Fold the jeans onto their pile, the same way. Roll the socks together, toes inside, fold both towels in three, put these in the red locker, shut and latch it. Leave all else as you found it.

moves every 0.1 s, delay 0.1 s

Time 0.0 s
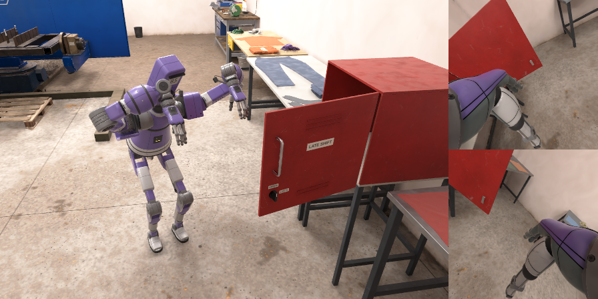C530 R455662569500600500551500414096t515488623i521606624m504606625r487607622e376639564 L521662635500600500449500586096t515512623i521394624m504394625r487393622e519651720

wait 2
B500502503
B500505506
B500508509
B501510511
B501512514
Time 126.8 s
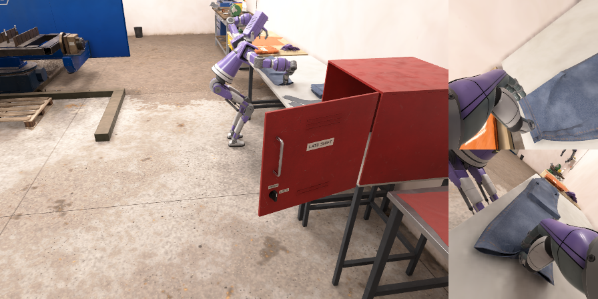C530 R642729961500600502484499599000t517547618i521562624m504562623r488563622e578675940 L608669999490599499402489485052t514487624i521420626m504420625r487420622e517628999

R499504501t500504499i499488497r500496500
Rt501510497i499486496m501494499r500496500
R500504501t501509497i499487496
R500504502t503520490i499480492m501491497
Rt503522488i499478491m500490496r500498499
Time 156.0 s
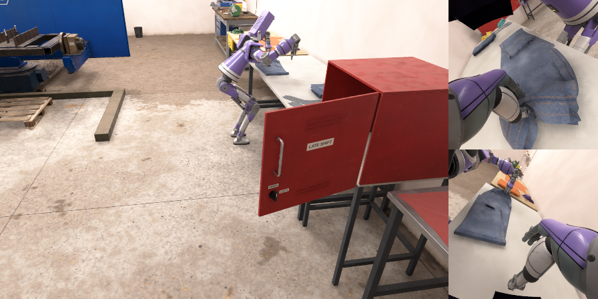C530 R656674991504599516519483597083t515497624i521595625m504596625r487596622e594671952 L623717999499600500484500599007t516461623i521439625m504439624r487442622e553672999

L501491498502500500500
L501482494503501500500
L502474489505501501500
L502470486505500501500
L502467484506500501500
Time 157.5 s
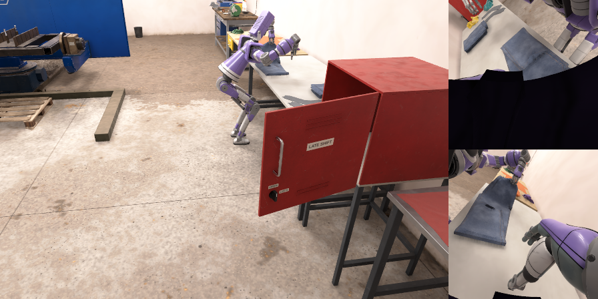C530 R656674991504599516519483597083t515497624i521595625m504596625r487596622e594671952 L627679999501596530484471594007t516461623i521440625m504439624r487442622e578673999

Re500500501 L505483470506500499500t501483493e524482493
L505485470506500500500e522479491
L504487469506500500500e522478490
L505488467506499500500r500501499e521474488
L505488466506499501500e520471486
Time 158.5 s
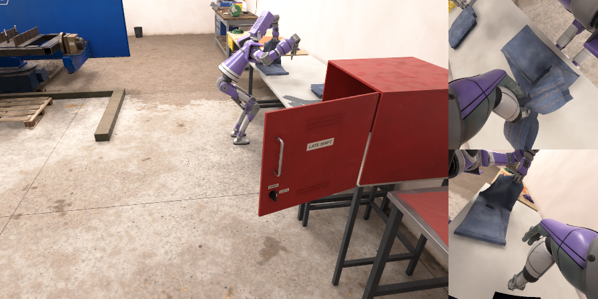C530 R656674991504599516519483597083t515497624i521595625m504596625r487596622e594671952 L633666999499586551482449584006t516461623i521440625m504440624r487442622e606649999

L505497465506500501500e522481473
L505499466505500501500
L505501465505500502500
L506503465504500503500
L506505464504500503500
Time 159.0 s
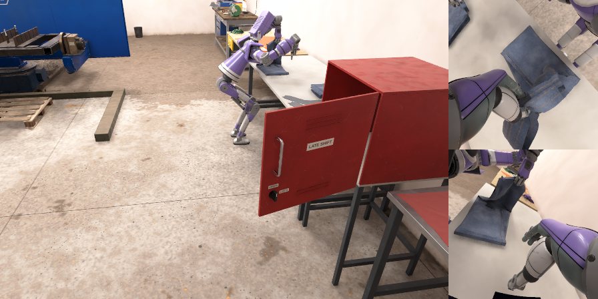C530 R656674991504599516519483597083t515497624i521595625m504596625r487596622e594671952 L636665999496580560484440579006t516461623i521440625m504440624r487442622e618642999

L506508464504500503500
L506509465504500503500
L506510466504500503500e514494467
L505511467505500502500m500504499
L505512468505500502500
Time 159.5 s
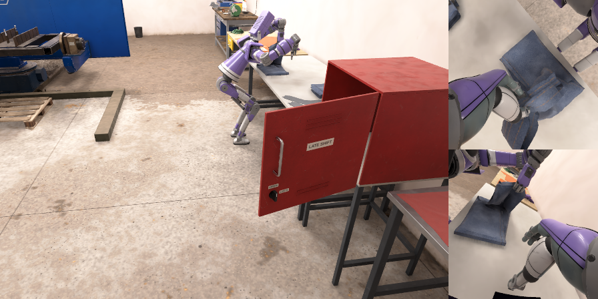C530 R656674991504599516519483597083t515497624i521595625m504596625r487596622e594671952 L638670999492574566488433573006t516461623i521440625m504440624r487442622e627639999

L505513469504500503500t501483493
L505515470503500502500
L504516472503500501500r501502500
L504519472503500500500
L504522473503500500500t501483493
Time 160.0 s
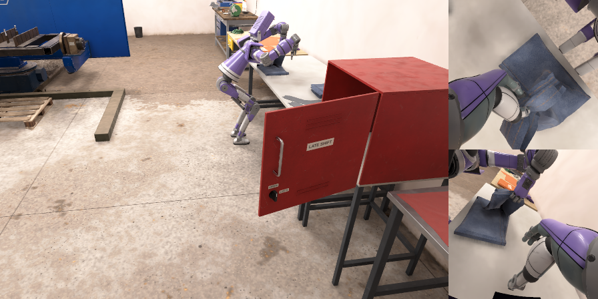C530 R656674991504599516519483597083t515497624i521595625m504596625r487596622e594671952 L641679999489569571490428568006t516460623i521440625m504440625r488443622e632641999

L504525474503500500500e504504472
L504527475504500500500i499512496e500499473
L504526477504500500500e500501473
L503527478503500500500e502508475
L503529479m500505498e503512477
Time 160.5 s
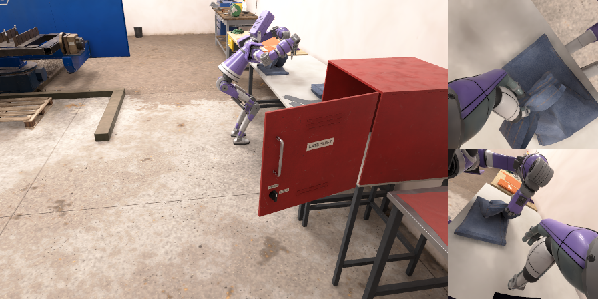C530 R656674991504599516519483597083t515497624i521595625m504596625r487596622e594671952 L643693999488564576490423563006t516460623i521439625m504440625r488443622e634644999

L503528481501500500500e504517480
L502528483t501483493e506522480
L502530483501501500500e504521481
L503531485501501500500
L502531486i499513496
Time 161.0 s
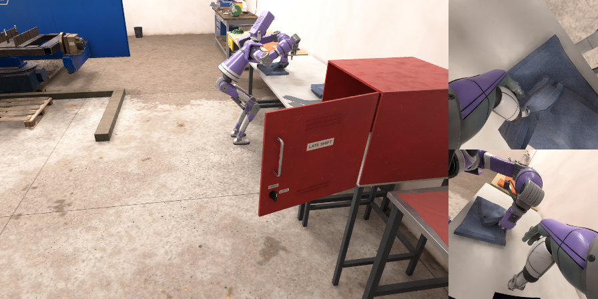C530 R656674991504599516519483597083t515497624i521595625m504596625r487596622e594671952 L644709999488562578491421561006t516460623i521440625m504440624r488443622e636654999

L501525490e503520489
L501518493500500500500t502482493e503519493
L500510496e501512496
Le501506499
Lt502481492m501505498r500502500
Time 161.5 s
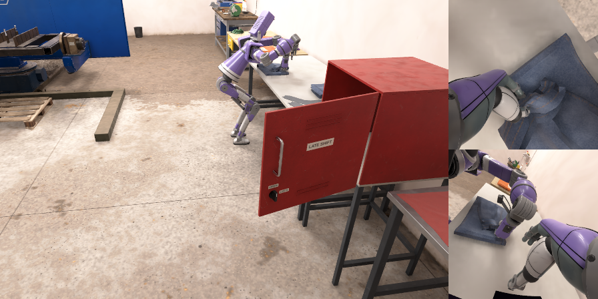C530 R656673991504599516519483597083t515497624i521595625m504596625r487596622e594671952 L645717999488561578491421561006t516461623i521440625m504440625r488443622e637662999

hold
hold
L500500500
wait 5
L500500499498500499500
L501500499496500499500
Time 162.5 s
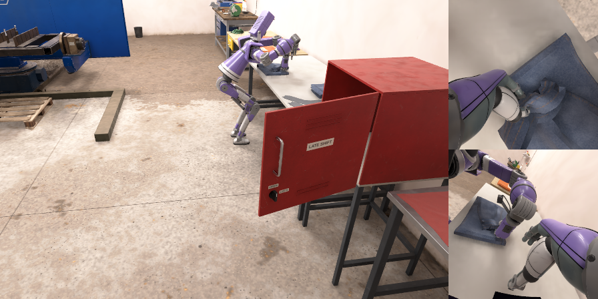C530 R656674991504599516519483597083t515497624i521595625m504596625r487596622e594671952 L645717999488562577491422562005t516461623i521440625m504440625r488444622e637662999

L501499500494500499500t501487495i500510497m500504499r500499499
L500500499494500499500t500499499i500503499m499500500r500496500
L500500499494499499500t499508501i500498500m500497500r500493500
L500500499494499499500m500498500r500495500
L501499500494500499500t500510501i500494500m500495500r500494499
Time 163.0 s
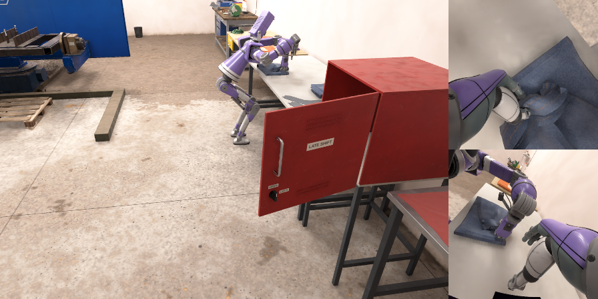C530 R656674991504599516519483597083t515497624i521595625m504596625r487596622e594671952 L645717999489570570489429569015t515468624i521438625m504437625r488438622e638662999

L501500499494500499500t500506501i500497500m500497500r500497500
L500500499493500499500t501509500i500495500m500495500r500495500
L500499500492500499500t501502500i500498500m500498500r500497500
L500498501492500499500t500503500i500495500m500495500r500495500
L500499500492500499500t500500499i500497500m500498500r500497500e501498515
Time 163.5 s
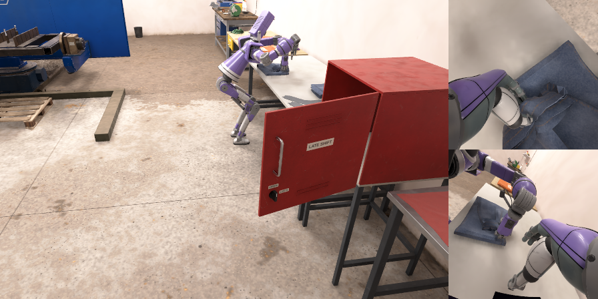C530 R656674991504599516519483597083t515497624i521595625m504596625r487596622e594671952 L645717999491579560487439578030t515476625i521432625m504432625r488431622e639663999

L500500500492500499500t500504500i500494500m500495500r500495500
L500499500492500499500t500501500i500498500m500498500r500498500
L500499500492500499500t500505500i500495500m500495500r500495500
L500499500492500499500m500496500r500496500
L500500500
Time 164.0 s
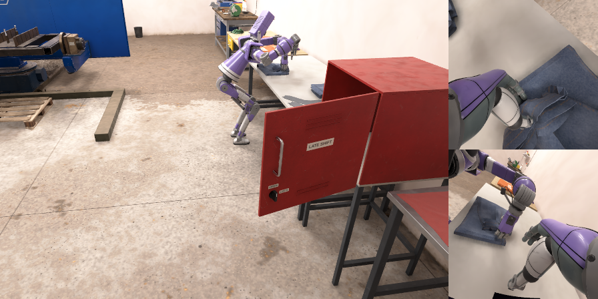C530 R656674991504599516519483597083t515497624i521595625m504596625r487596622e594671952 L645717999493588548486452586041t514481624i521425625m504425625r488425622e640664999

hold
hold
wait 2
L500500502t501503500i500498500m500498500r500498500
L500500503499500500500
L499499503t500505500i500495500m500495500r500495500
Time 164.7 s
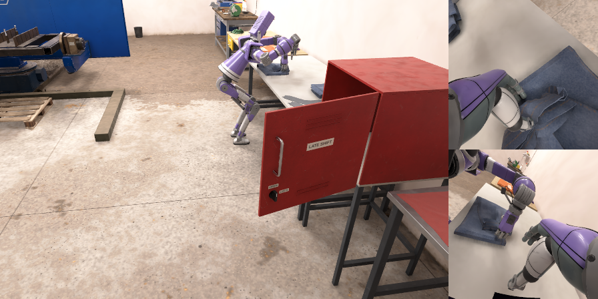C530 R656674991504599516519483597083t515497624i521595625m504596625r487596622e594671952 L645717999493588546486453587047t515484624i521423625m504422625r488422622e640664999

L499499503t500502500i500498500m500498500r500498500
L500499503t500506500i500494500m500494500r500494500
L500499503t500502500i500498500m500498500r500498500
L499499503499500499500t500506500i500494500m500494500r500494500
L499499503t500502500i500498500m500499500r500498500
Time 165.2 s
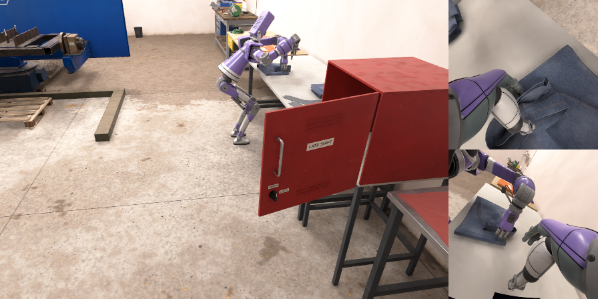C530 R656674991504599516519483597083t515497624i521595625m504596625r487596622e594671952 L645717999493589546486454588058t515490624i521417625m504416626r487416622e640664999

L500499504t500507500i500494500m500494500r500493500
L500499504t500502500i500498500m500498500r500498500
L499500503t500507500i500494500m500494500r500494500
L499500503t500502500i500498500m500498500r500498500
L500499503499500500500t500507500i500493500m500494500r500493500
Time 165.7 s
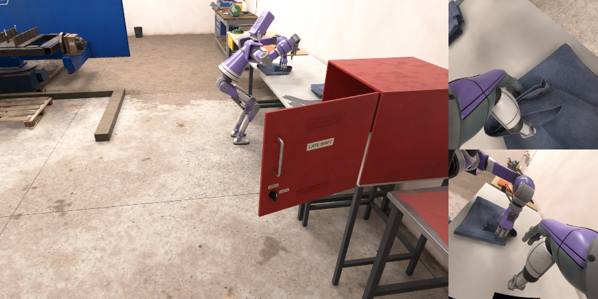C530 R656674991504599516519483597083t515497624i521595625m504596625r487596622e594671952 L645716999494589545486454588073t515497624i521410626m504409626r487409622e640664999

L500499503t500502500i500497500m500498500r500498500
L499499503t500507500i500494500m500494500r500494500
L499499503t501503500i500498500m500497500r500497500
L499499503t501506500i500494500m500494500r500494500
L500499504t500503500i500497500m500497500r500497500
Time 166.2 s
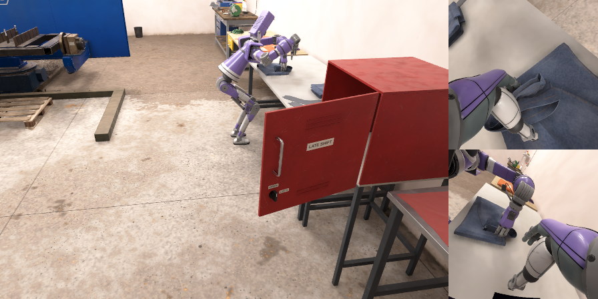C530 R656674991504599516519483597083t515497624i521595625m504596625r487596622e594671952 L645716999494589544486455588088t515504624i521402626m504402626r487402622e640664999

L500499504499500500500t500505499i500495499m500495499r500494500
L500499503t500503500m500497500r500497500
L499500503t500505499i500495499m500495500r500494499
L499500503499500500500
L499500504492500499500r500497500
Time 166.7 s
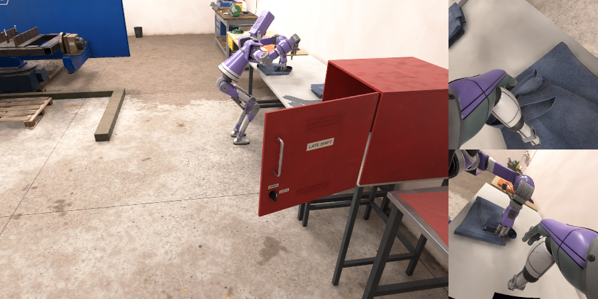C530 R656674991504599516519483597083t515497624i521595625m504596625r487596622e594671952 L644716999494590543486457589096t515511623i521395624m504394625r487394621e639664999

L500500504485500498500
L499500505482500497500
L499500504481500497500e491516537
L499500504481500497500
L500501504482500497500
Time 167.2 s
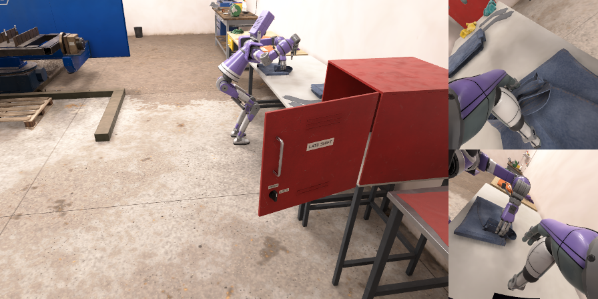C530 R656674991504599516519483597083t515497624i521595625m504596625r487596622e593671952 L644716999499599513484487598096t515512623i521394624m504394625r487393622e636673999

L499502504482500498500
L499501502482500498500
L501501494488500499500
L503500485495500499500
L504499479
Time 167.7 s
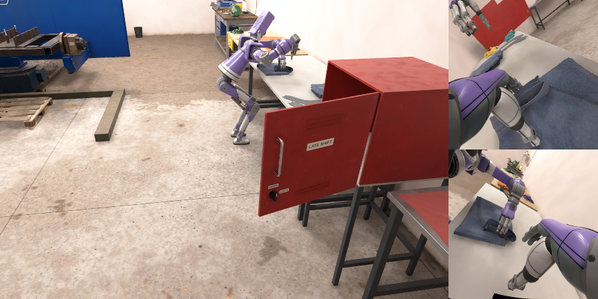C530 R656674991504599516519483597083t515497624i521595625m504596625r487596622e593671952 L645716999502599489484511598096t515512623i521394624m504394625r487393622e632682999

L503500479499500500500
L503500480
L503499480499500500500
L504499479499500499500e508497481
L503500479498500499500e507497482
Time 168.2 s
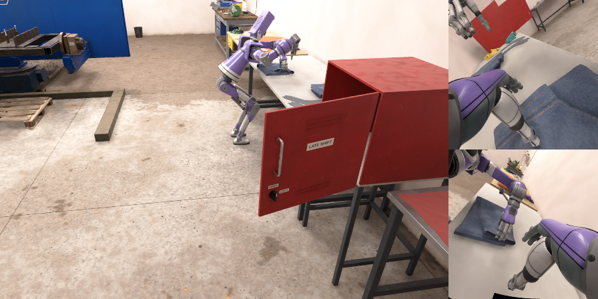C530 R656674991504599516519483597083t515497624i521595625m504596625r487596622e594671952 L646716999502599487485513598096t515512623i521394624m504394625r487393622e636682999

L503500479
L503499479
L503499479
L504499479
L504499478
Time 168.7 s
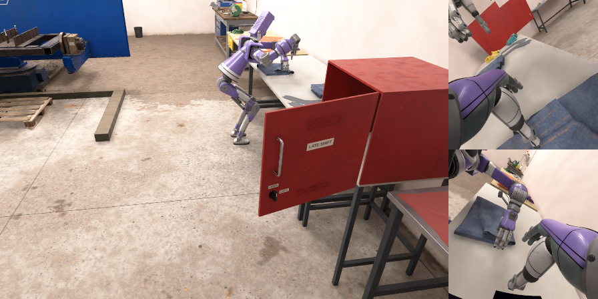C530 R656674991504599516519483597083t515497624i521595625m504596625r487596622e594671952 L648716999503599486485514598096t515512623i521394624m504394625r487393622e639682999

L503499478
L503500479
L503498481500500500500
L502487487502500500500
L501474493504500500500e501470488
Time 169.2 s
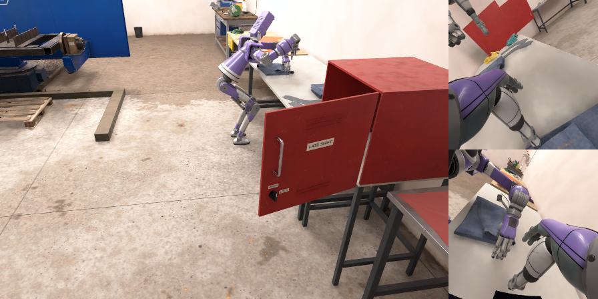C530 R656674991504599516519483597083t515497624i521595625m504596625r487596622e594671952 L650713999502599487485513598096t515512623i521394624m504394625r487393622e641680999

L501468497504500501500e500457490
L500470498504500501500e497455494
L500482499e497471497
Le499491498
hold
